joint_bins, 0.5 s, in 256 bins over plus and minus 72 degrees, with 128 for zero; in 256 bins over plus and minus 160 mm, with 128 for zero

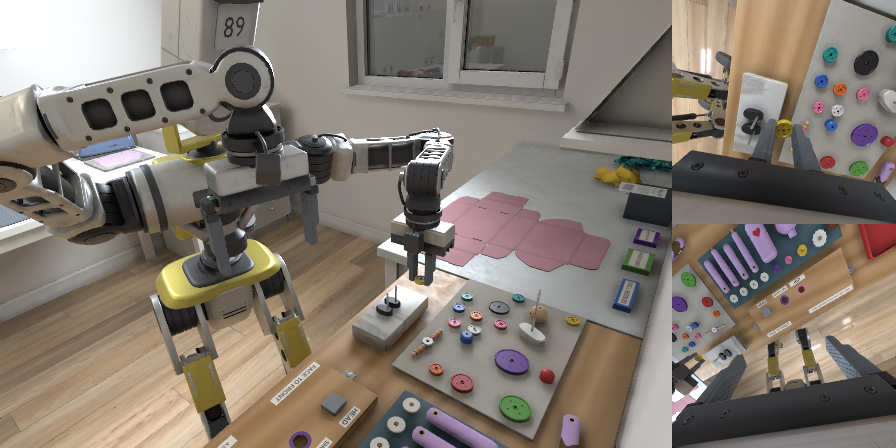R joints 129 17 -98 84 -53 98 -113, 402 -36 1106, 0 0 -100, 0 -100 0, 110. L joints 73 76 -67 129 -90 97 -18, 331 295 890, 1 1 -100, 94 35 1, 23. Torso joints 327. Base. Camera 847 -198 1369, -77 45 -45, 53 85 -6

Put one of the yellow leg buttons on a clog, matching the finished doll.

128 128 128 128 128 128 128 255 128 125 129 142 129 128 141 0 128 128 128 128
